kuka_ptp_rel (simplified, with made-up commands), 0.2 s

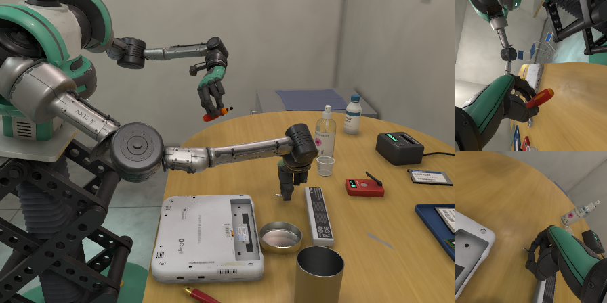R joints 61 20 -41 52 78 -78 -74, 605 -125 19, 1 0 -100, 6 100 0, 0, tips 17 39 106, 19 51 108, 7 45 63, -10 43 56, -22 42 51. L joints 34 58 -28 107 116 -74 -105, 442 155 141, 33 -45 -83, 54 81 -22, 14, tips 15 -31 124, 24 -61 125, 6 -60 125, -11 -43 56, -22 -42 51. Torso joints 220. Camera 439 -1012 574, 2 90 -43, 100 -3 0

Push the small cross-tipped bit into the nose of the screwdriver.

R: PTP_REL {A1 0.22, A2 0.31, A3 0.41, A4 0.98, A5 0.33, A6 -0.67, A7 0.73}
L: PTP_REL {A1 1.05, A2 -0.61, A3 -0.62, A4 -0.56, A5 -0.08, A6 -0.51, A7 1.85}
L: GRIP(0.2)
